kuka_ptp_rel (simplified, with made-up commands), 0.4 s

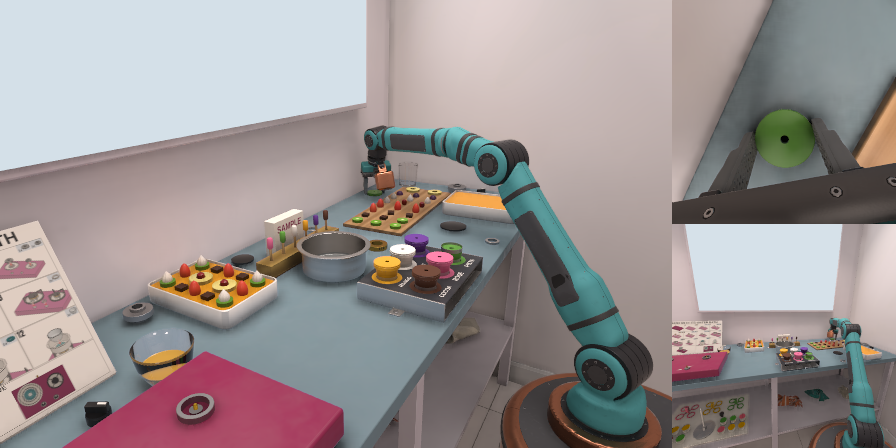R joints 8 36 59 -6 73 -152, 1032 -169 17, 19 -14 -97, -58 -82 0, 60. Base. Camera -202 1181 524, 69 -64 -33, -68 -73 -2

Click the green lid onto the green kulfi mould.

PTP_REL {A1 -0.57, A2 -2.48, A3 -0.40, A4 -0.04, A5 2.90, A6 0.25}
GRIP(49.8)
